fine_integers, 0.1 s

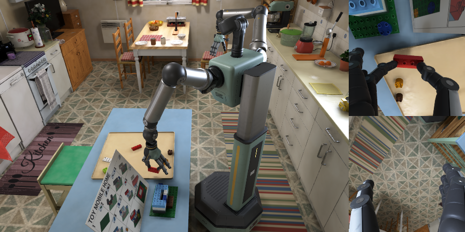R 528 -391 395, 0 0 -100, 0 100 0, 126, tips 0 -75 145, 23 74 147, 0 74 147, -23 74 147. L 88 627 99, 1 0 -100, 85 52 0, 37, tips 0 28 145, 23 -84 142, 0 -26 147, -23 -86 142. Base. Camera -769 1164 1112, 64 -52 -56, -65 -76 -3
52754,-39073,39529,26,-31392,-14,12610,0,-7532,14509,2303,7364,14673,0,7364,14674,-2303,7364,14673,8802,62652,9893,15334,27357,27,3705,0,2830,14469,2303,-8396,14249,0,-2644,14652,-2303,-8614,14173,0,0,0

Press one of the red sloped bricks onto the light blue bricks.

52745,-39033,39544,26,-31391,-10,12610,0,-7528,14510,2303,7360,14675,0,7360,14675,-2303,7360,14675,6473,64066,11405,11225,29326,-29,2232,0,1787,14212,2303,-7925,14457,0,-997,14144,-2303,-8505,14241,-6,13,4
